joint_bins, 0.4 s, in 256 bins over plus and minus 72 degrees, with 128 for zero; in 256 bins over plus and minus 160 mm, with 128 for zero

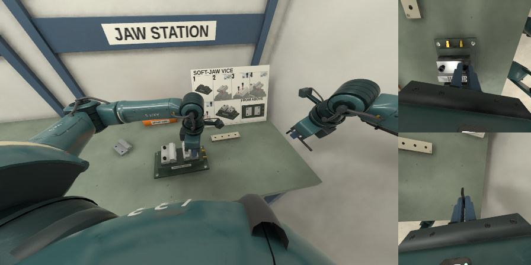R joints 89 46 -88 105 -109 78 11, 530 -185 175, 37 3 -93, 71 -65 26, 5. L joints 67 43 -75 118 -105 97 -2, 385 151 99, 0 1 -100, -96 -28 0, 12. Torso joints 392. Base. Head 20 46. Camera 105 28 521, 65 24 -72, 35 -94 0

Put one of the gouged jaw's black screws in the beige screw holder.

128 128 128 128 128 128 128 0 129 128 129 128 129 129 128 0 128 128 128 128 128 128
